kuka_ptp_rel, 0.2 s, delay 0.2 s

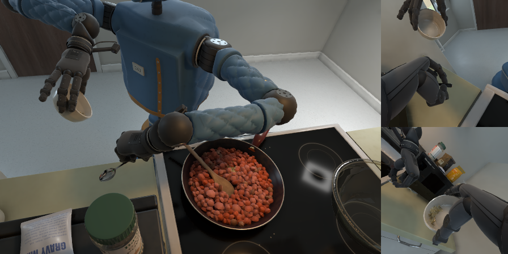R joints 121 22 -91 119 -133 70 -106, 513 53 215, 48 13 -87, 71 53 47, 96, tips 11 -14 120, 29 110 121, 6 107 127, -22 144 97. L joints 108 62 -91 99 -56 66 146, 506 245 110, -10 -10 -99, -35 93 -6, 0, tips 15 -36 108, 24 -51 109, 6 -44 69, -13 -41 62. Torso joints 295. Camera 772 538 644, -61 -31 -73, -52 85 8

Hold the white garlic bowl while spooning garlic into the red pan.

R: GRIP(90.9)
L: PTP_REL {A1 -2.73, A2 -3.91, A3 -1.20, A4 -2.46, A5 -3.49, A6 -3.39, A7 -1.93}
